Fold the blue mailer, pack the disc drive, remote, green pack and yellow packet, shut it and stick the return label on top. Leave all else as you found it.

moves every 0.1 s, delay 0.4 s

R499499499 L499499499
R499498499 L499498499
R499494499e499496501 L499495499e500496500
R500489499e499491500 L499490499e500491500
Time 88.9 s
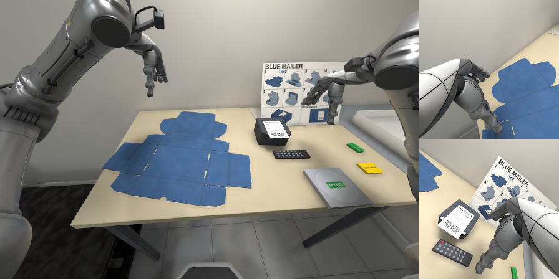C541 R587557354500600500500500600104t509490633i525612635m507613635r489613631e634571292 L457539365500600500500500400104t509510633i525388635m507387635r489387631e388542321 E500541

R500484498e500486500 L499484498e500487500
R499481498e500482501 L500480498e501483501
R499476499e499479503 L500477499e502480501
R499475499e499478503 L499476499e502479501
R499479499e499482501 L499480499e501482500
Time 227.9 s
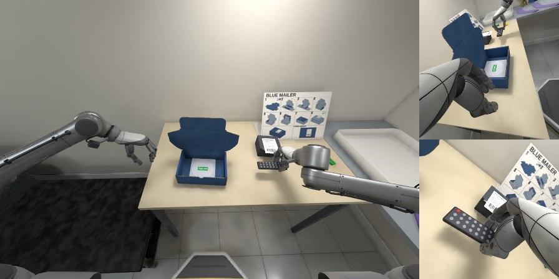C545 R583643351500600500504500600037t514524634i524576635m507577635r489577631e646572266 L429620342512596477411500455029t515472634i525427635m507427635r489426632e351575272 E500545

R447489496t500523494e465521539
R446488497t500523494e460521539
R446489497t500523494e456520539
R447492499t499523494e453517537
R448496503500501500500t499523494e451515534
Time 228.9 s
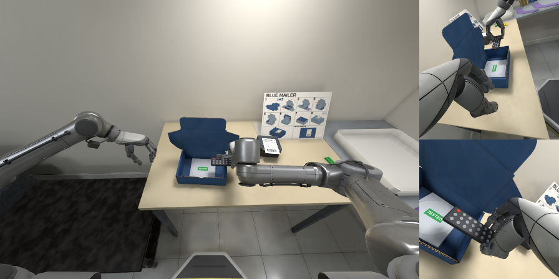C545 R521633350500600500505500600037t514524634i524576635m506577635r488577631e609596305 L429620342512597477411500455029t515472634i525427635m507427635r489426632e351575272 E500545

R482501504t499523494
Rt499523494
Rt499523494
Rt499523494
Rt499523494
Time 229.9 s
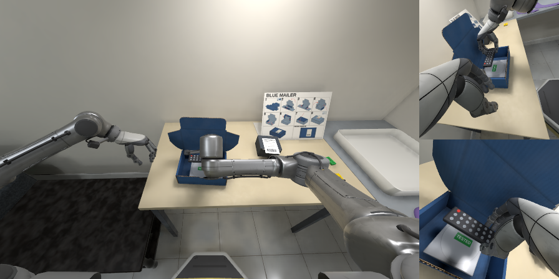C545 R497636357500600500506500600037t514524634i524576635m506577635r488577631e582600317 L430620342512596477411500455029t515472634i525427635m507427635r489426632e352575272 E500545

R501527499t498523494e500508494
R500520500t498523494e499506495
R501514500t498523494
R502510499t498517496i500491498m500495498r500498500
R501505498t499506499i500497500m500498500r500499500
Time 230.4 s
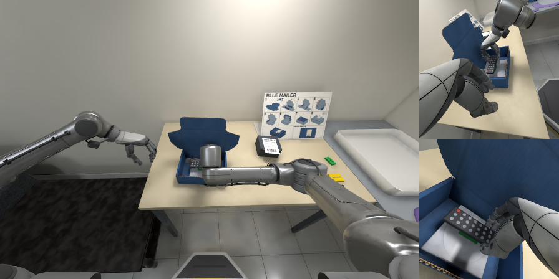C545 R497650357501600500506500600037t514524634i524576635m506577635r488577631e582606313 L430620342512597477411500455029t515472634i525427635m507427635r489426632e352575272 E500545

Rt500499500i500501500m500501500r500501500
hold
Rt500499500i500501500m500501500r500501500
Rt500499500i500501500m500501500r500501500
Rt499497500i500503500m500503500r500503500
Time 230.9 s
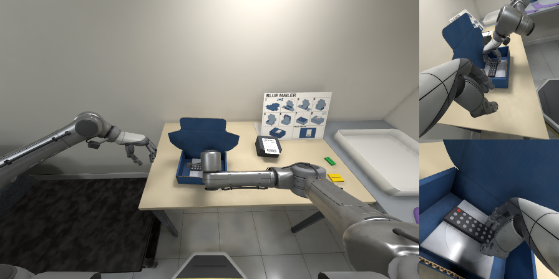C545 R497656358500600500506500600039t514523634i525577635m506577635r488577631e582608311 L430620342512597477411500455029t515472634i525427635m507427635r489426632e352575272 E500545

Rt499493500i500508500m500507500r500507500
Rt499491500i500509500r500507500
Rt498491500i500509500
Rt499493500i500507500
Rt499495500
hold
Rt500500501
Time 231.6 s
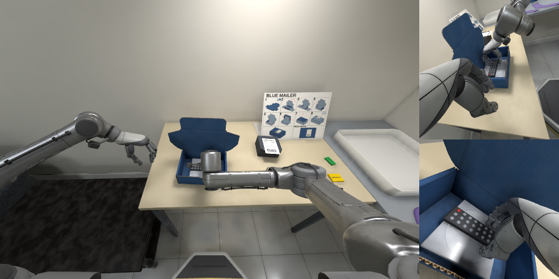C545 R497656358500600500506500600049t513519634i524583635m506584635r488584631e582608311 L430620342512596477411500455029t515472634i525427635m507427635r489426632e352575272 E500545

Rt500508500i500496500m500499500
Rt501514499i500492500m500497500
Rt502521497i500488499m500495499
Rt501516497
Rt500507499m500496500r500497500
R501499499t499496501i500499501m500497501r500491500
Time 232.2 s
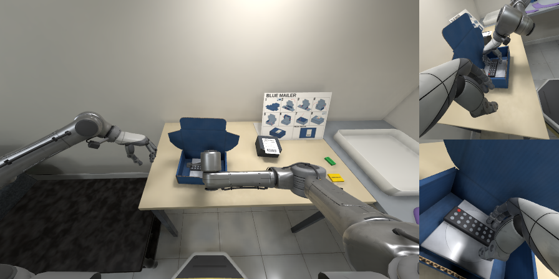C545 R497656357500600500506500600055t513515634i524588635m506585635r488586631e582608311 L430620342512597477411500455029t515472634i525427635m507427635r489426632e352575272 E500545

R501492499t499493502i500501501m500498501
R501482498t499495501
R501468499r500499500e500487510
R503459499t500498500i500499500m500501500r500505500e501483513
R510460496t499495500i500502500m500505500r500508500e507484509
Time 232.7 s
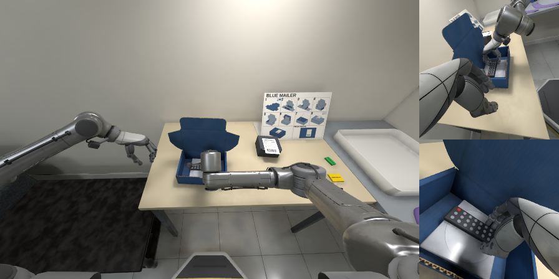C545 R497656358500600501506499600041t514525633i525582635m506581635r488581631e582608311 L430620342512596477411500455029t515472634i525427635m507427635r489426632e352575272 E500545

R520467493t499495500i500503500r500507500e516487503
R534479489e530491494
R546489486e543493486
R552494485e549492479
R553495485e549490475
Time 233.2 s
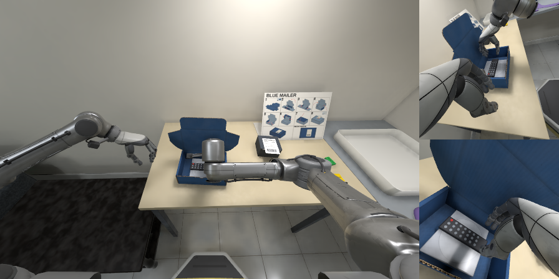C545 R500639356500600501506499600049t513519634i525583636m506584636r488583631e584602315 L430620342512596477411500455029t515472634i525427635m507427635r489426632e352575272 E500545

R552496486499499499500e549487473
R552497489e549484470
R553500495500498500500e548480466
R553503500500498500500e546476464
R553504503500498500500e541474464
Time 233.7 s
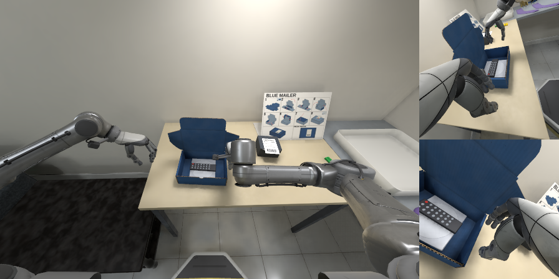C545 R524633349500600501505499600053t513516634i525586636m506586636r488586631e606598306 L429620342512596477411500455029t515472634i525427635m507427635r489426632e351575272 E500545

R553504505500498500500e537472464
R554505505500497500500e533471463
R553505504501497500500e528469465
R553504504501498500500
R553504504500498500500
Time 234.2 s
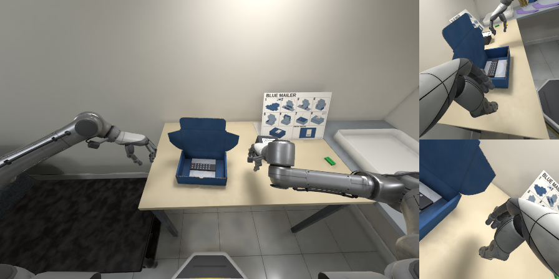C545 R553634349500600500501500600053t513516634i525586636m506586636r488586631e632586287 L429620342512596477411500455029t515472634i525427635m507427635r489426632e351575272 E500545

R553505505500498500500
R553504505501498500500
R553504504501497500500
R553504504
R552505505500498500500
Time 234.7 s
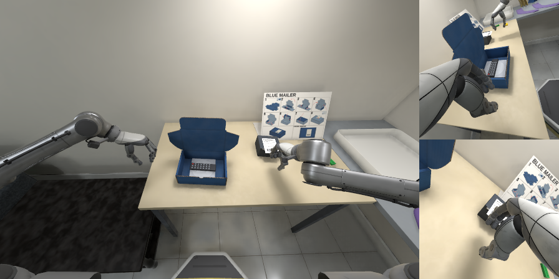C545 R579637351500600500496500600053t513516634i525586636m506586636r488586631e646569268 L429620342512596477411500455029t515472634i525427635m507427635r489426632e351575272 E500545

R552505505500497500500
R552504505501498500500
R553503505501498500500
R552504506501497500500e499486505 Le501500502
R550504509501497499500
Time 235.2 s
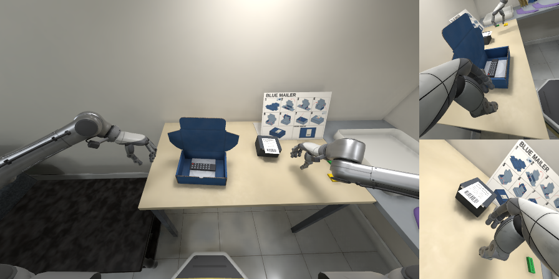C545 R608640354500600501492500600053t513516634i525586636m506586636r488586631e651556257 L429620342512597477411500455029t515472634i525427635m507427635r489426632e351575272 E500545

R547504512500497499500
R545503515500497499500
R546502518500496499500e494507522
R547502519500495499500e494523520
R547503518500495499500
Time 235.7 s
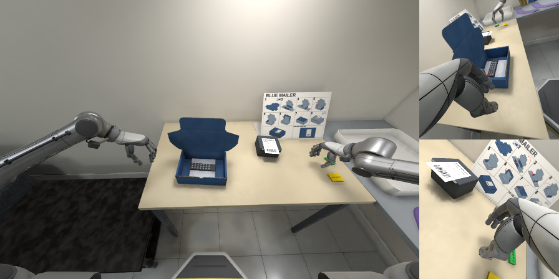C545 R639643359500600501485499599053t513516634i525586636m506586636r488586631e651547257 L429620342512597477411500455029t515472634i525427635m507427635r489426632e351575272 E500545

R547503518500495499500
R532503512500496500500
R512501503
hold
hold
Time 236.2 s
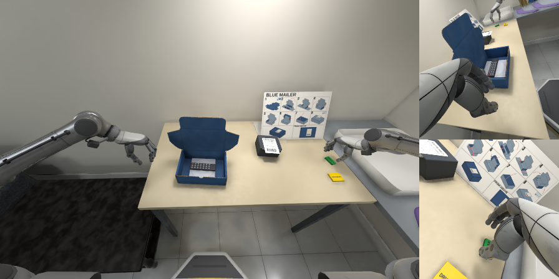C545 R662644368500600502478498598053t513516634i525586636m506586636r488586631e648553268 L429620342512597477411500455029t515472634i525427635m507427635r489426632e351575272 E500545

hold
hold
hold
Rt499496501i499505501m500493497r500498499
Rt498487501i496515501m499476484r499481492
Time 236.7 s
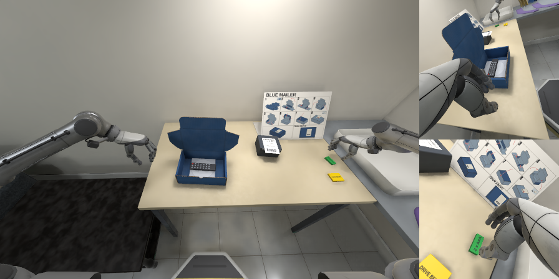C545 R671645371499600502475498597053t513516634i525586636m506586636r488586631e645561274 L429620342512597477411500455029t515472634i525427635m507427635r489426632e351575272 E500545

Rt496479500i494521500m499465464r500463473
R499499499t497479498i494518498m500471456r501464453
Ri495511497m501486467r503478454
Rt499494498m501497485
Rm501499493
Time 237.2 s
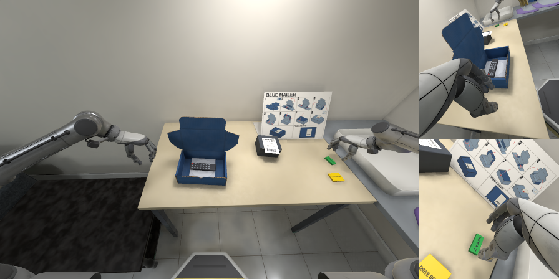C545 R671645371500600502475498597058t511508635i522596637m506568625r487573626e645561274 L429620342512597477411500455029t515472634i525427635m507427635r489426632e351575272 E500545

Rm500500495r500501495
R499501499t501505501i500501500r500501496
R500510499t501509501i500497500
R501519499t502511501i500494500
R501522500t502511500i500491499
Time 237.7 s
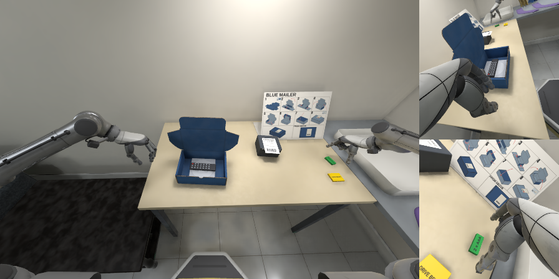C545 R671645371500600502475498597071t509490633i516607636m507547583r489542575e645561274 L429620342512597477411500455029t515472634i525427635m507427635r489426632e351575272 E500545

R500520500t500502500i500494500
R500517499t500505500i500496500m500500499r500500499
R500513499t500502500r500501500
R499511499t500501500i500500499
R499508499t500504500i500495500m500500499r500500499
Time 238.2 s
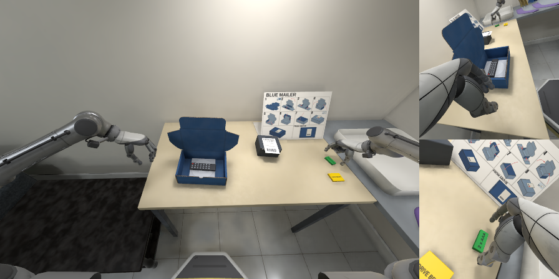C545 R671653371499600502475498597055t511502634i516601636m506547581r489543572e643566276 L429620342512597477411500455029t515472634i525427635m507427635r489426632e351575272 E500545

R499504499t500501500i500499500m500500501r500499500
Rt500503500i500497500
Rt500501500i500501500m500500501r500500501
Rt500502500i500498500
Rt501506500i500495500
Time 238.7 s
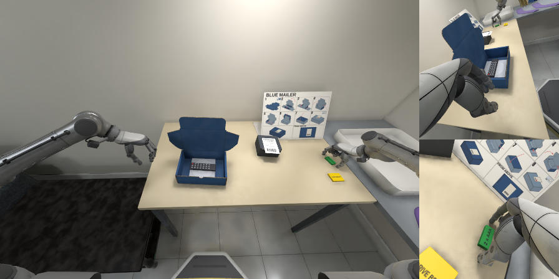C545 R671660371499600502475498597051t511505634i516596635m506547580r489544571e641573279 L429620342512597477411500455029t515472634i525427635m507427635r489426632e351575272 E500545

Rt502509500i500491500
Rt502512500i500490500
Rt502512500i500494500
Rt502512501i500495500
Rt502511500i500495500
Rt500503500m500500499r500500499
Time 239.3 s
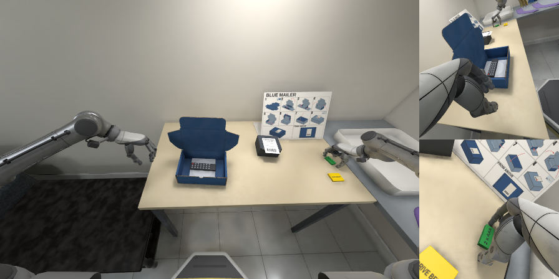C545 R672661371500600501475499597045t511506634i516589635m506547581r489543572e641573279 L429620342512597477411500455029t515472634i525427635m507427635r489426632e351575272 E500545

Rt500507499i501492499m500500497r500500497
Rt500510499i501489498m500500496
Rt501511499i501491498r500500497
Rt501513499i501490498m500500497r500500497
Rt501513499m500500497r500500497
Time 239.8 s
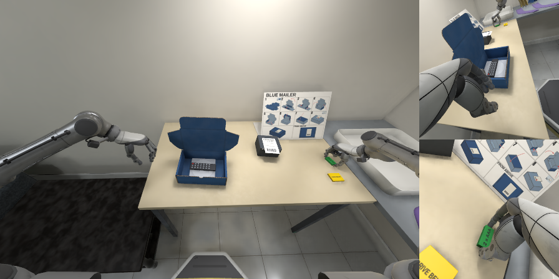C545 R672660371500600501475499597033t513515634i516581636m506547580r489543572e641573279 L429620342512597477411500455029t515472634i525427635m507427635r489426632e351575272 E500545

Rt501513499m500500497r500500497
Rt501513499m501500497r500501497
Rt501513499m501500497r500501497
hold
Rt501513499i500491499m500500497r500501497
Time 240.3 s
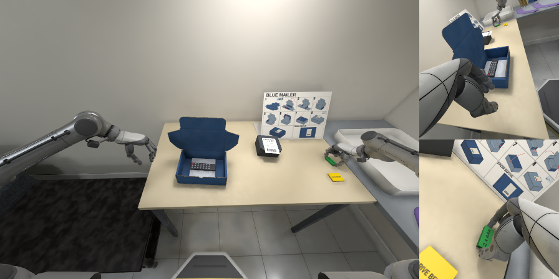C545 R672660371500600501475499597032t513514634i517578635m506547574r489543566e641573279 L429620342512597477411500455029t515472634i525427635m507427635r489426632e351575272 E500545

hold
hold
Rt501513499m500501499r500502499
hold
hold
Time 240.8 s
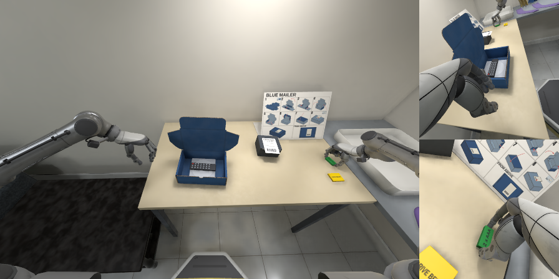C545 R672660371500600501475499597032t513514634i517578635m507547571r489545562e641573279 L429620342512597477411500455029t515472634i525427635m507427635r489426632e351575272 E500545

Rt501513499m500501499
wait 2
R499494499e500494501
R499486499
R499476499t501513499i502490498
R497470498t501513499
R491466497500498500500t501513499i501489498
R481469496500495500500t501512499
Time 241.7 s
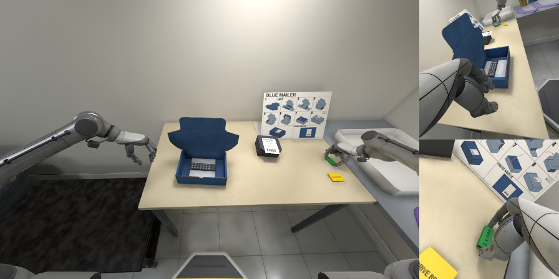C545 R672659371500600501475499597032t513515634i516578636m507549568r489547560e641572279 L429620342512597477411500455029t515472634i525427635m507427635r489426632e351575272 E500545

R466477494500492500500t501512499
R453486492500489500500t501512498
R447490491500487501500t501512498e504485491
R446491491500487501500t501512498e502484496
R446491490500487501500t500512499e501488498
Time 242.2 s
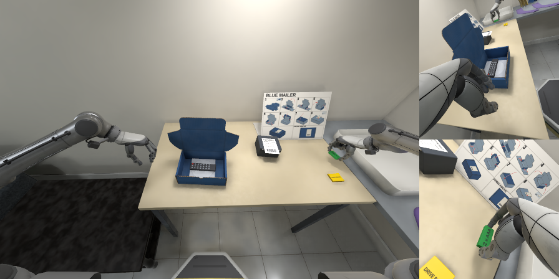C545 R666645370500600502470498595032t513516634i516579635m507549568r489547560e646560273 L429620342512597477411500455029t515472634i525427635m507427635r489426632e351575272 E500545

R445491490500487501500t500512499
R445492490500488501500t500512499
R446492491499489501500t500512499
R446494491499493501500t500512499
R446495491500497500500t500512499
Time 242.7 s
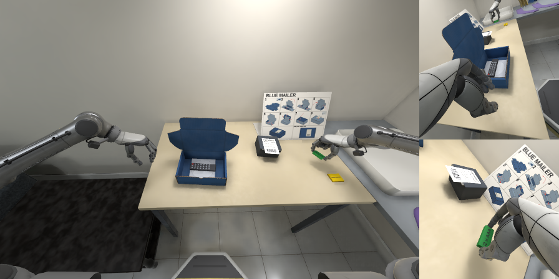C545 R638640366500600502449498586032t513516634i516579635m507549568r489547560e648550267 L429620342512596476411500455029t515472634i525427635m507427635r489426632e351575272 E500545

R445496490t500512499
R445496490t500512499
R446497489t500512498
R446497490t500512498
R446497490t500512498
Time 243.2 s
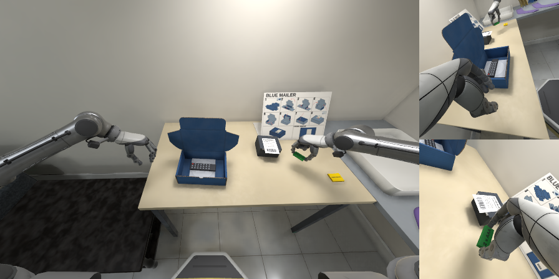C545 R608637361500600501438499578032t513516634i516579635m507549568r489547560e648547267 L429620342512596477411500455029t515472634i525427635m507427635r489426632e351575272 E500545

R447497491t500512499
R447497491500498501500t500512499e490523520
R446497491500495501500t500512499e488522523
R446498492500490501500t500512499e484520528
R446500493500486501500t500512499e481519531
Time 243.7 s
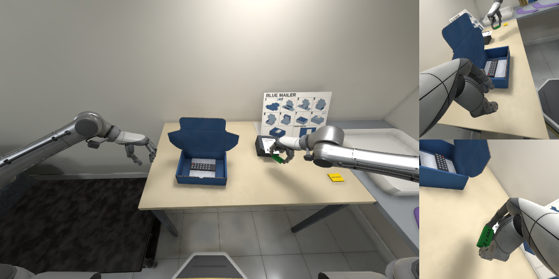C545 R579635357500600501438499578032t513516634i516579635m507549568r489547560e647555270 L429620342512597477411500455029t515472634i525427635m507427635r489426632e351575272 E500545

R446500493500485500500t500512499e478516534
R446500493500485500500t500512499e476514535
R446499493500485501500t500512499
R447500493500485501500t500512498
R447500493500485500500t500512498
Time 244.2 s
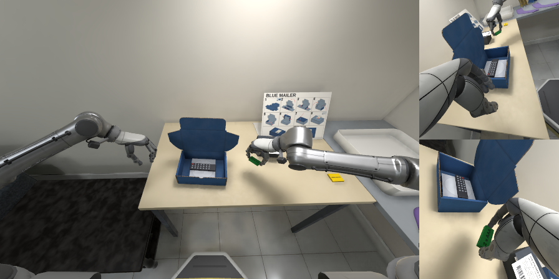C545 R549635353499600501426498567032t513516634i516579635m507549568r489547560e640567283 L429620342512597477411500455029t515472634i525427635m507427635r489426632e351575272 E500545

R447499494501485500500t500512498
R447500493500485501500t500512499
R447500493500485501500t499512499
R447500493500485500500t499512499
R447499493500485501500t499512499
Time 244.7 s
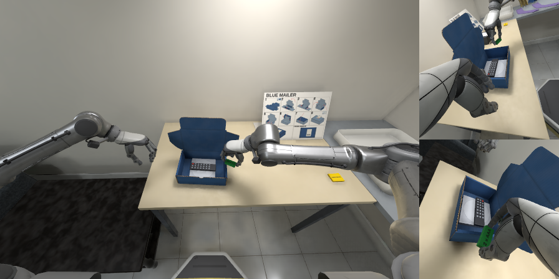C545 R520635350499600501410499544032t513516634i516579635m507549568r489547560e625574302 L429620342512597477411500455029t515472634i525427635m507427635r489426632e351575272 E500545

R447499493500485501500t499512499e452496528
R451499494501486501500t499512499
R470499496501492501500t499512498
R491499498t499512498
R502498498500500501500t499512498
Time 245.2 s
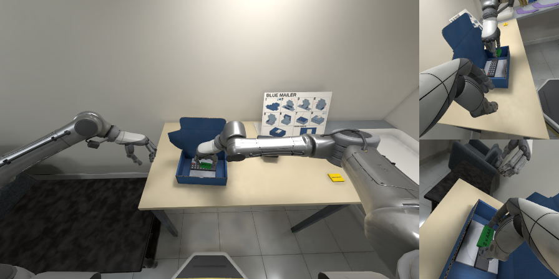C545 R493636347499600500402499519032t513516634i516579635m507549568r489547560e603577319 L429620342512597477411500455029t515472634i525427635m507427635r489426632e351575272 E500545

Rt499512499
R501499499500500500500t499512499
R500502500t499512499
R501511501t499512499
R503521502t499512499
